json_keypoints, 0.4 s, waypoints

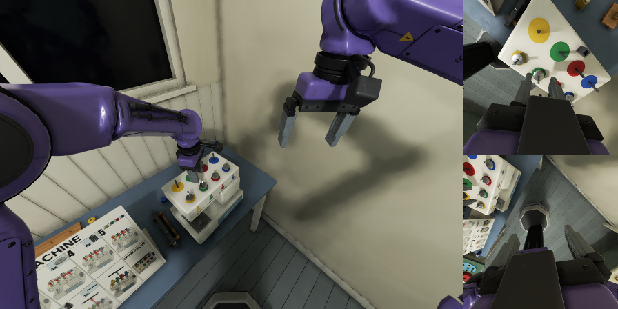R 388 -170 1267, 0 0 -100, 0 -100 0, 94. L 496 114 1028, 1 0 -100, 98 -20 1, 36. Base. Camera 132 -3 1466, 73 -2 -68, -3 -100 0
{"right": {"points": [388.0, -170.6, 1387.4, 388.1, -113.3, 1267.5, 388.2, -227.3, 1267.3]}, "left": {"points": [495.2, 114.2, 1148.4, 523.8, 108.0, 1028.6, 468.5, 119.3, 1028.1]}, "base": [0.0, 0.0, 0.000]}

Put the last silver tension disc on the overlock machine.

{"right": {"points": [388.8, -169.5, 1387.3, 388.9, -112.3, 1267.4, 389.0, -226.3, 1267.2]}, "left": {"points": [518.0, 268.0, 1138.3, 547.0, 266.2, 1018.5, 490.7, 269.7, 1018.1]}}
